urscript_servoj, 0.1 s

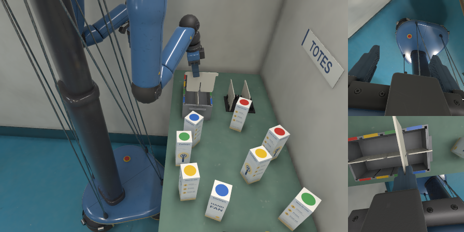R joints -19 -14 130 -12 -110 58, 347 -166 222, 15 -15 -98, -68 -73 0, 2. L joints 0 -21 132 0 -111 0, 295 215 199, 0 0 -100, 0 -100 0, 94. Torso joints 831. Base. Camera -313 -738 806, 49 52 -70, 75 -66 3
servoj([-0.3401, -0.2507, 2.2754, -0.2027, -1.9213, 1.0136]) # right
rq_move(250) # right
servoj([-0.0011, -0.3647, 2.3036, 0.0018, -1.9396, -0.0005]) # left
rq_move(0) # left
set_torso([0.831])
set_base([0.000, 0.000, 0.0000])

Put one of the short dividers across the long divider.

servoj([-0.3589, -0.2604, 2.2706, -0.2078, -1.9137, 1.0626]) # right
rq_move(254) # right
